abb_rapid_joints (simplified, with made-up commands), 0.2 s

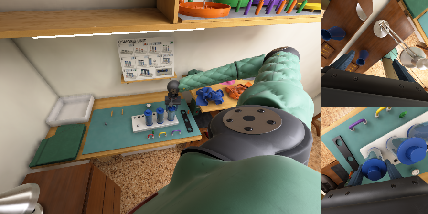R joints 61 87 -92 120 -108 65 -99, 511 -538 161, 0 0 -100, 69 72 0, 59. L joints 26 105 -20 134 104 -85 37, 470 494 514, 0 0 -100, 0 -100 0, 110. Torso joints 916. Base. Head -43 46. Camera 116 -55 836, 50 -47 -73, -68 -73 0
T_ROB_R: MoveAbsJ [61.3,86.9,-91.7,120.2,-108.2,64.7,-98.6], v10, fine, tool0;
T_ROB_R: g_MoveTo 59.2;
T_ROB_L: MoveAbsJ [25.7,105.1,-20.1,133.8,104.3,-85.0,37.4], v10, fine, tool0;
T_ROB_L: g_MoveTo 110.0;
Set_torso [916.4];
Set_base [0.0,0.0,0.0];
Set_head [-42.8,46.3];

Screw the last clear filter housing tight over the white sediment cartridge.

T_ROB_R: MoveAbsJ [59.8,86.6,-90.2,120.2,-108.3,65.0,-70.0], v30, fine, tool0;
T_ROB_R: g_MoveTo 55.2;
T_ROB_L: MoveAbsJ [25.7,105.1,-20.1,133.7,104.3,-85.0,37.4], v10, fine, tool0;
Set_head [-42.7,46.3];
